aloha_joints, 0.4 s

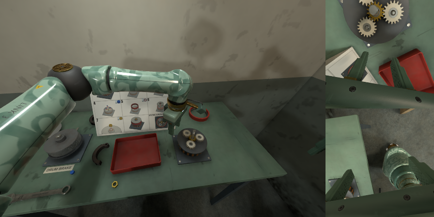R joints 128 85 -91 134 -122 139 -114, 318 -356 234, 0 -1 -100, -92 -38 1, 110. L joints 107 14 -97 92 128 -101 -5, 485 17 120, 1 0 -100, -91 40 -1, 46. Torso joints 279. Base. Camera 174 15 484, 76 13 -64, 17 -99 0
[1.873, 0.249, -1.698, 1.607, 2.228, -1.766, -0.095, 0.42, 2.241, 1.487, -1.582, 2.334, -2.131, 2.430, -1.988, 1.00, 0.279, 0.000, 0.000, 0.000]

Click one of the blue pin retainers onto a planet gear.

[1.936, 0.566, -1.752, 1.902, 2.234, -1.738, 0.080, 0.42, 2.241, 1.486, -1.582, 2.334, -2.132, 2.431, -1.988, 1.00, 0.279, 0.000, 0.000, 0.000]
